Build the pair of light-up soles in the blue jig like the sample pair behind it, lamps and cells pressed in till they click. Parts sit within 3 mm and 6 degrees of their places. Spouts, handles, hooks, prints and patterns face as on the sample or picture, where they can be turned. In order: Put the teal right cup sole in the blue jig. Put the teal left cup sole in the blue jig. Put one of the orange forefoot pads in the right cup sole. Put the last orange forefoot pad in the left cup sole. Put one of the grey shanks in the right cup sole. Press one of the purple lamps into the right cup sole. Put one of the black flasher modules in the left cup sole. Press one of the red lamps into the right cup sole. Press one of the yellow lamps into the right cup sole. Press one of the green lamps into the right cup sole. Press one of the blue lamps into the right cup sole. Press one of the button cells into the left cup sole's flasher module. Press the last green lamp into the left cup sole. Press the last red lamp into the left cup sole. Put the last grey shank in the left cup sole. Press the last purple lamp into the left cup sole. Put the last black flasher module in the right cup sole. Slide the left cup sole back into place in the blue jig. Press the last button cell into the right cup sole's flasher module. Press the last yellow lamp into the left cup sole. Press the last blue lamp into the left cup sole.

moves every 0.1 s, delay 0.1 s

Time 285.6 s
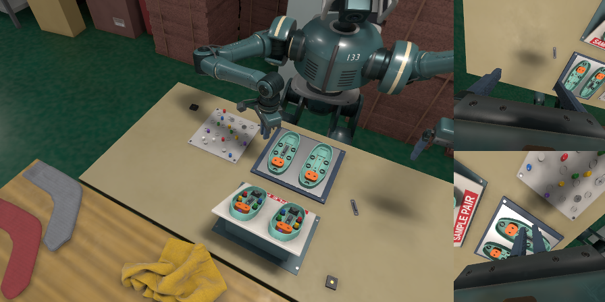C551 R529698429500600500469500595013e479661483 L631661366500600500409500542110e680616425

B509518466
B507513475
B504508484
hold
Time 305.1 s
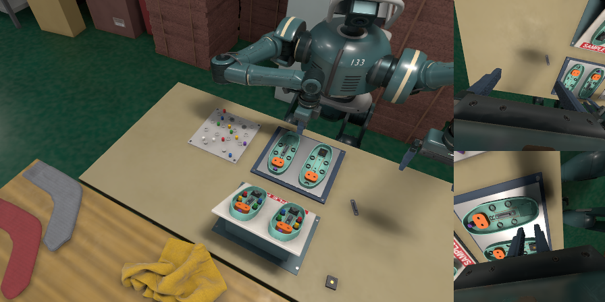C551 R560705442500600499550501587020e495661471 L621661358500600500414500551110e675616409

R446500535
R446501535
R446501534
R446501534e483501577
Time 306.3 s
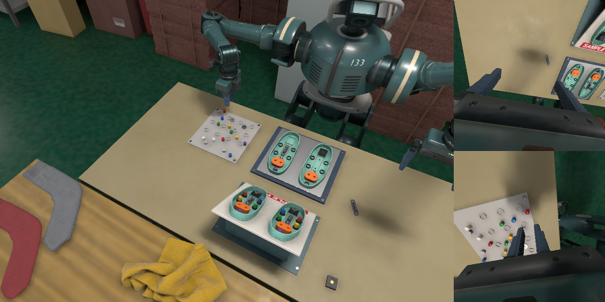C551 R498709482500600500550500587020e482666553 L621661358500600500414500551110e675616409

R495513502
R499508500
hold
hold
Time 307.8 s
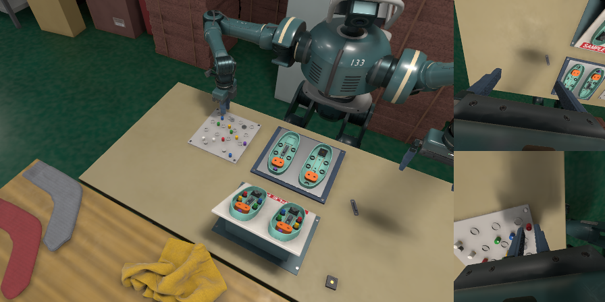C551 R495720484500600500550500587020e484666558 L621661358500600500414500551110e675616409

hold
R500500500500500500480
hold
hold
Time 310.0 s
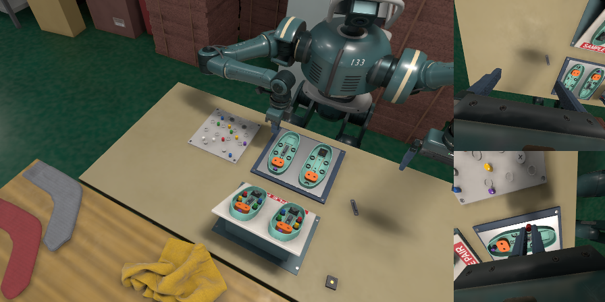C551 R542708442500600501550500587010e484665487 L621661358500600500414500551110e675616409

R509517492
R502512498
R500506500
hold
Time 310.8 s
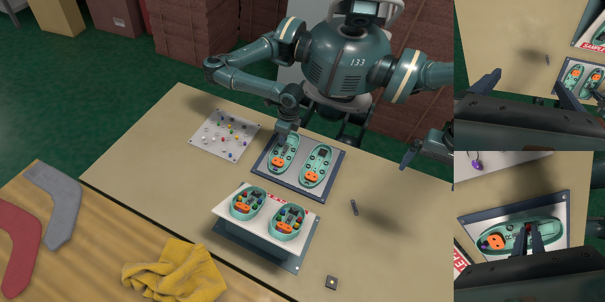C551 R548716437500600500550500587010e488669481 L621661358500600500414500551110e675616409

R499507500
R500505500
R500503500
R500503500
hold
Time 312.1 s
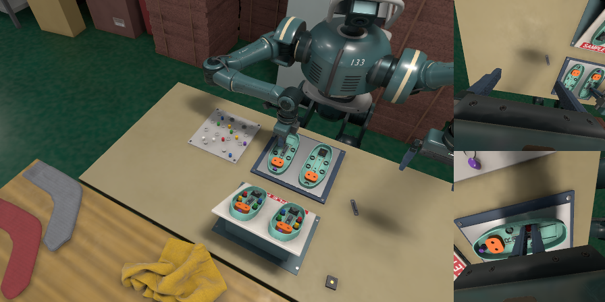C551 R547718436500600500550500587010e488670481 L621661358500600500414500551110e675616409

R500500502
hold
R499500500
hold
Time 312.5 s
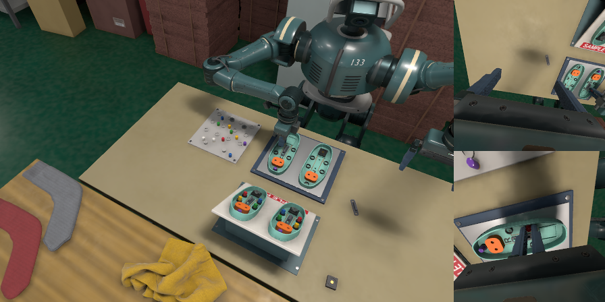C551 R548718437500600500550500587010e488670481 L621661358500600500414500551110e675616409

hold
hold
R500508500
R500514500
R500514500
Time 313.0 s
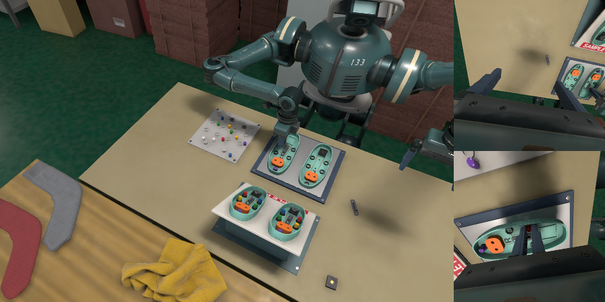C551 R547718437500600500550500587010e488670481 L621661358500600500414500551110e675616409

hold
hold
hold
R500505500
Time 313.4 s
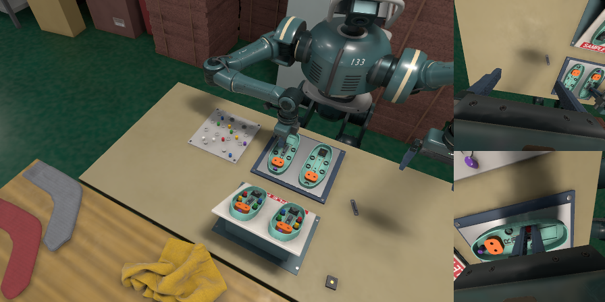C551 R548719437500600500550500587010e488671481 L621661358500600500414500551110e675616409

R500500500500499500510
R500499500500499500504
R500499500500500500500
hold
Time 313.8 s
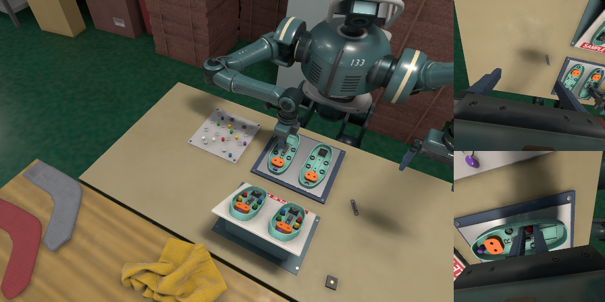C551 R548719437500600500549500587014e488671481 L621661358500600500414500551110e675616409

R500499500
R500494500
R498486501500501500500
R489477506500503500500
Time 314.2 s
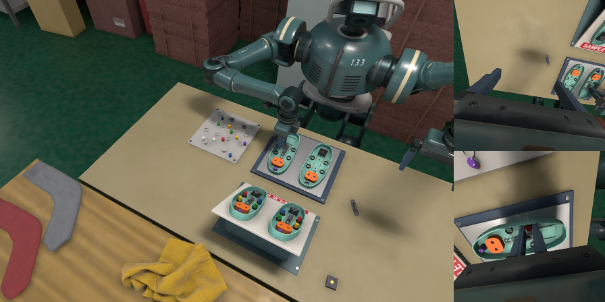C551 R547717437500600500550500587014e488670481 L621661358500600500414500551110e675616409

R477472512500505500506
R461478520500506500500
R450488525500507500500
R445495528500508500500
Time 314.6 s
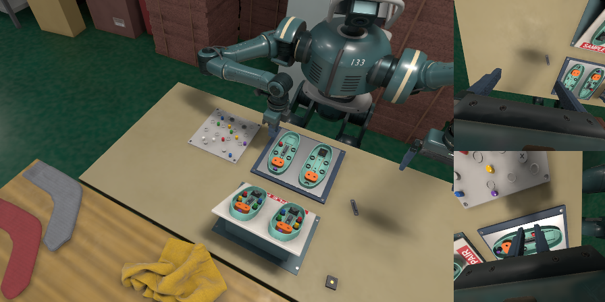C551 R536708443500600500556500583020e483666490 L621661358500600500414500551110e675616409

R445499529501508500500
R445501529501508500500e489500561
R447503528500508500500e495499558
R454506524500507500500e499500548
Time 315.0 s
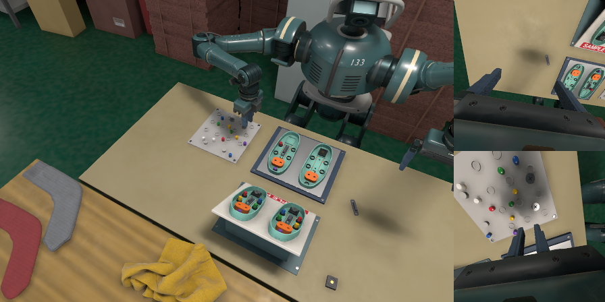C551 R513707455500600500565500576020e476666515 L621661358500600500414500551110e675616409

R464510519500505500500
R478512511501503501500
R490512505500502501500
R497509501
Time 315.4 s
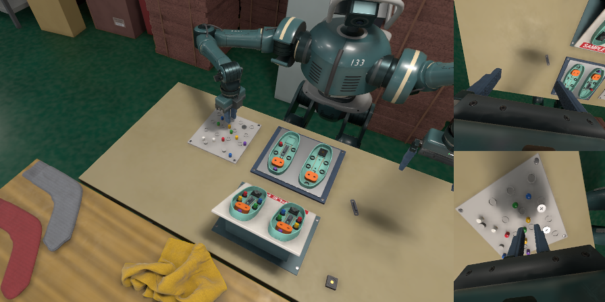C551 R500711461500600500570500572020e476667531 L621661358500600500414500551110e675616409

hold
R500501500
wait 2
R500506500
R500511500
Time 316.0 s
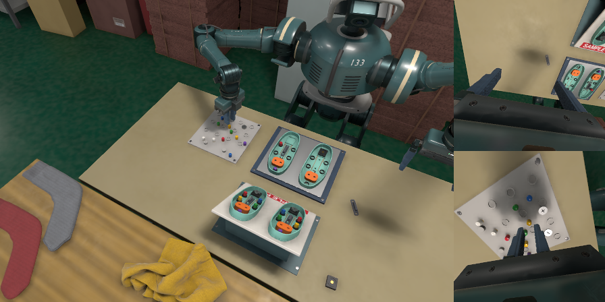C551 R500713462500600500570500571020e476668532 L621661358500600500414500551110e675616409

R500515500
R500515500
R500512500
R500508500
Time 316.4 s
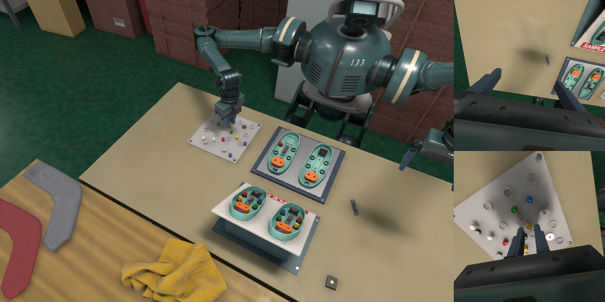C551 R500719462500600500570500571020e476669533 L621661358500600500414500551110e675616409

R500504500
hold
hold
R500500500500500500480
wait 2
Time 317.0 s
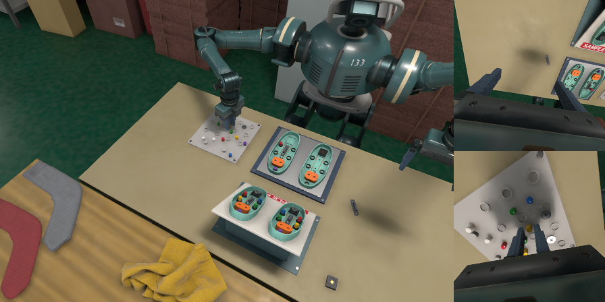C551 R500721462500600500570500571020e476670533 L621661358500600500414500551110e675616409

hold
hold
hold
hold
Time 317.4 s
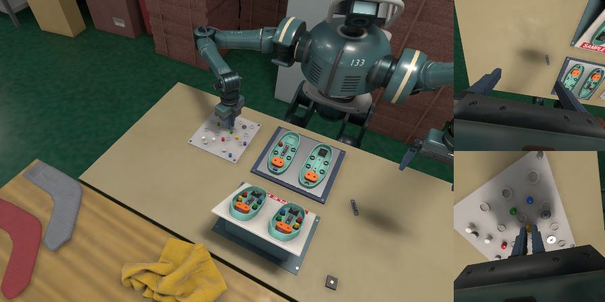C551 R500721462500600500570500571010e476670533 L621661358500600500414500551110e675616409

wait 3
R500493500
R501484498
R509473492500498500500
R519468484501495500500
R533474473501493500500
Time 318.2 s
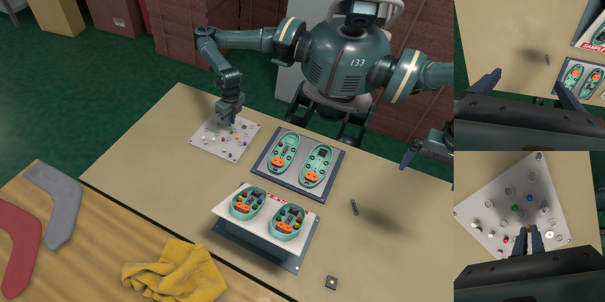C551 R501715460500600499570500572010e476668531 L621661358500600500414500551110e675616409

R544484464500493500500e501493442
R549494460500492500500e506495437
R550498460500492500500e513495437
R550502460500492499500
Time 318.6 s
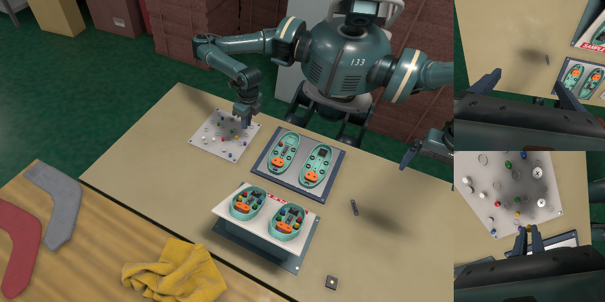C551 R517707447499600500562500579010e477666508 L621661358500600500414500551110e675616409

R549504461499492499500
R542510467499493500500
R532514474499495500500
R519516485499497500500
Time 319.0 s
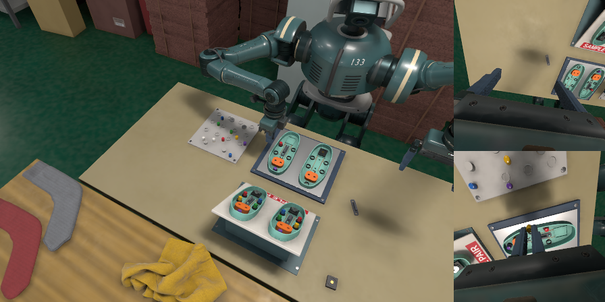C551 R537709431500600501553500585010e485666484 L621661358500600500414500551110e675616409

R508515494500498500500
R502510499
R499505500
R499502500
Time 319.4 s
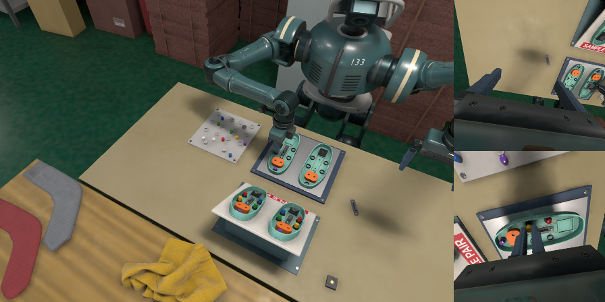C551 R542714427500600501550500587010e489668479 L621661358500600500414500551110e675616409

hold
hold
R500503500
R500506501
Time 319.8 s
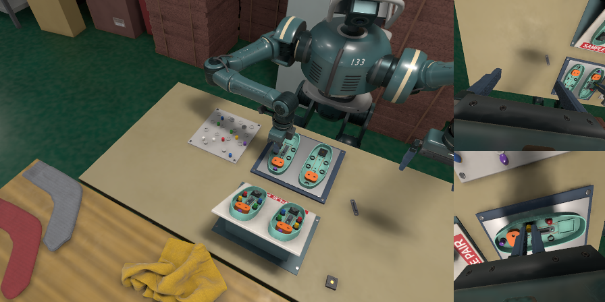C551 R542715427500600500550500587010e489669479 L621661358500600500414500551110e675616409

R500507501
R500506500
R500505500
R500503500
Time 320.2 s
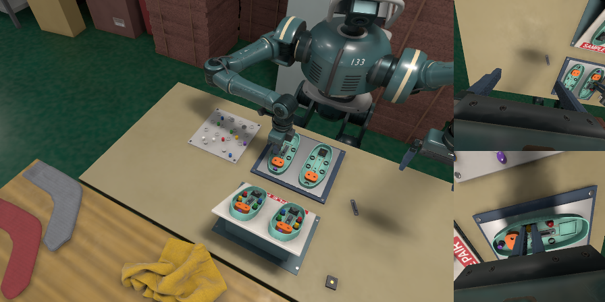C551 R542718427500600501550500587010e489670479 L621661358500600500414500551110e675616409

hold
hold
R500508500
R500514500
R500514500500500499500
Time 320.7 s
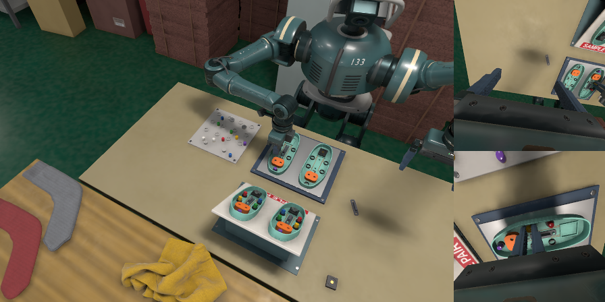C551 R542718427499600500550500587010e489671479 L621661358500600500414500551110e675616409

hold
hold
hold
R500506500
R500501500500500500510
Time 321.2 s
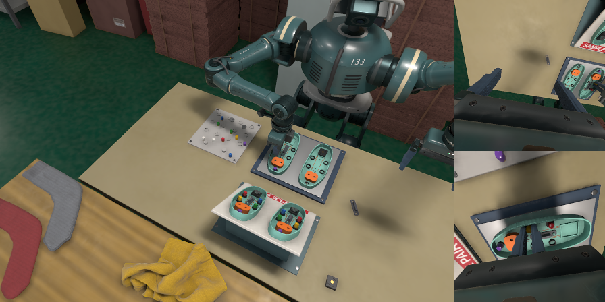C551 R542719427500600500550500587011e488671480 L621661358500600500414500551110e675616409

R500500500500500500504
R500498500
R500493500
R498487501
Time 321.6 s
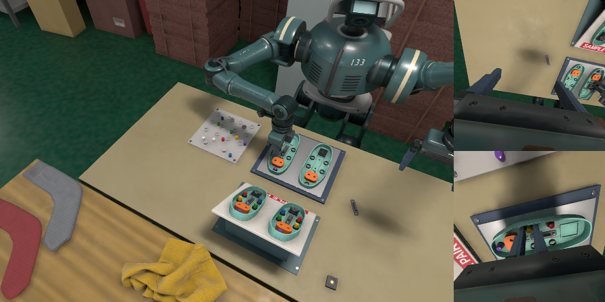C551 R542719427500600500550500587015e488671480 L621661358500600500414500551110e675616409

R491478506
R480473513500500500506
R466478522
R456488529
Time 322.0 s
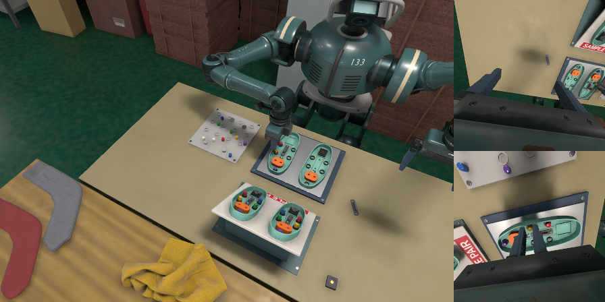C551 R538711430500600500550500587017e486667483 L621661358500600500414500551110e675616409

R451495533
R450499533
R451502532
R454504531
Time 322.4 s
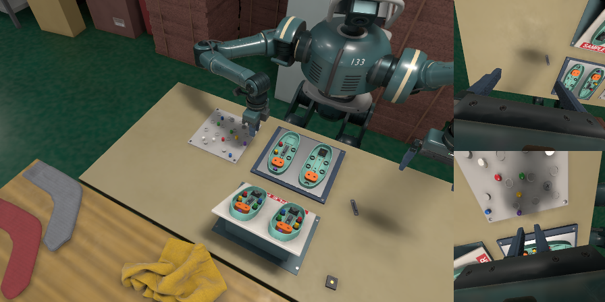C551 R519707443500600500550500587021e478667504 L621661358500600500414500551110e675616409

R461506527
R470508521
R482511512
R492511505
